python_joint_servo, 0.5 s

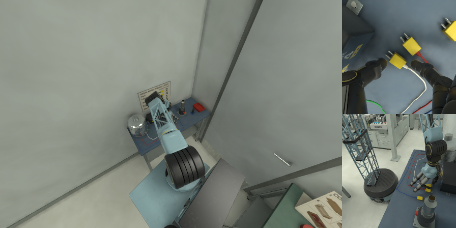R joints 24 93 -29 60 50 35 89, 672 -507 35, 2 -6 -100, -90 -43 0, 48, tips 0 -37 176, 30 125 157, 0 35 178, -30 125 157. Torso joints 923. Camera -6 146 1221, 45 -48 -75, -72 -69 0
arm.servo_j([0.419, 1.617, -0.505, 1.040, 0.872, 0.617, 1.559])
arm.gripper.move(0.048)
arm.move_thumb(0.000, -0.037, 0.176)
arm.move_index(0.030, 0.125, 0.157)
arm.move_middle(0.000, 0.035, 0.178)
arm.move_ring(-0.030, 0.125, 0.157)
torso.move(0.923)

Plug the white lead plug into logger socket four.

arm.servo_j([0.425, 1.642, -0.503, 1.012, 0.872, 0.612, 1.567])
arm.move_middle(0.000, 0.034, 0.178)
